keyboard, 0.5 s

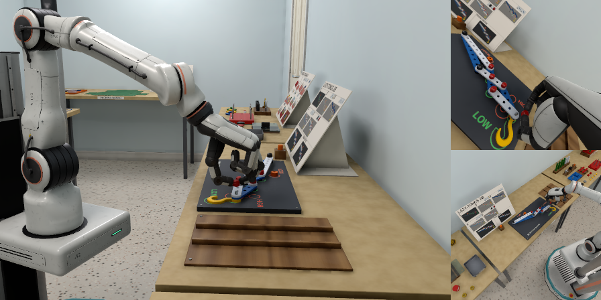R 33 323 956, 6 100 0, 99 -6 13, 3, tips 25 49 154, 26 82 157, 9 64 89, -14 61 79, -31 59 72. Base. Camera 372, 0 24 97, 100 -1 0

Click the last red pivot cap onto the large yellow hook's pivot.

> d2 f15 w12 x3 thumb 1 5 -3 index 1 -5 -4
